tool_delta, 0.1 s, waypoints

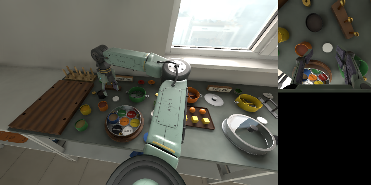R -185 463 490, 0 100 0, 66 0 75, 70. Base. Camera 553, 0 70 71, 100 0 0

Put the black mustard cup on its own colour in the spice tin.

R565473509500501504500 B500500500
